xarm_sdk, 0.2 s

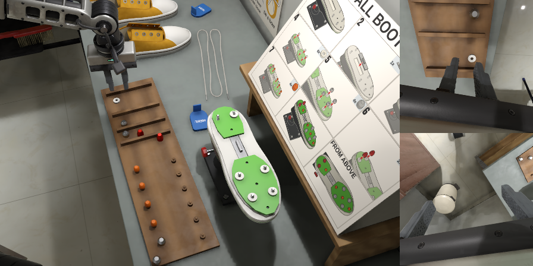R 321 -98 355, 0 0 -100, 0 100 0, 110. L 200 573 84, 0 0 -100, -98 -22 0, 26. Base. Camera 474 -176 873, -5 61 -79, 100 9 0
right.set_servo_cartesian([321.2, -98.0, 354.9, 179.9, 0.0, 179.9])
right.set_gripper_position(850)
left.set_servo_cartesian([200.2, 573.4, 84.5, -179.8, -0.2, -77.2])
left.set_gripper_position(199)
base.move(0.0, 0.0, 0.0)

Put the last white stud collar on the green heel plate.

right.set_servo_cartesian([321.2, -97.8, 355.2, 179.9, 0.0, 179.9])
left.set_servo_cartesian([183.4, 582.0, 62.5, -180.0, -0.1, -77.1])
base.move(-0.1, -0.1, 0.0)
